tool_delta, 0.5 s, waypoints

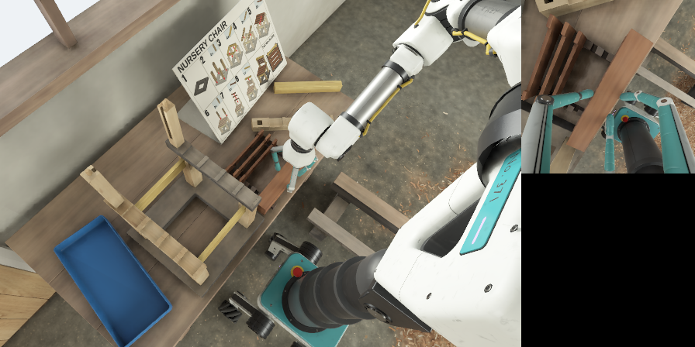R 157 925 395, 0 100 -1, 79 0 -61, 54, tips 0 -39 200, 25 18 198, -24 18 198. Base. Camera 966, 7 92 40, 100 -8 0

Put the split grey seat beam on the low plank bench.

R500500500500500500511t500499500i509502502m491501501 B500500500
